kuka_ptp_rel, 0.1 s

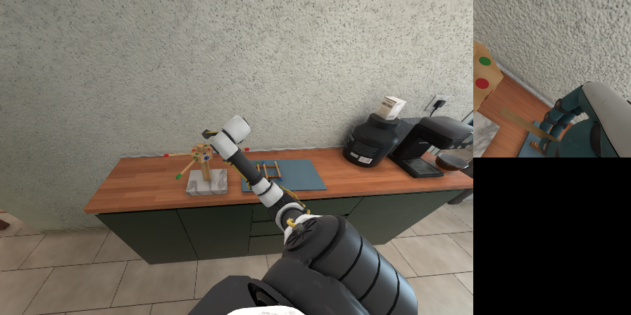R joints 22 34 113 6 -99 38, 480 -447 221, 9 -11 -99, 78 -62 13, 4, tips 14 36 124, 23 55 125, 6 56 125, -10 43 56, -22 42 51. Torso joints 457. Base. Head -44 40. Camera 52 -64 659, 55 -53 -65, -69 -72 0

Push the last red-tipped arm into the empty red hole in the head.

PTP_REL {A1 0.34, A2 -0.58, A3 -0.21, A4 -0.54, A5 -0.10, A6 -0.38}
GRIP(0.0)
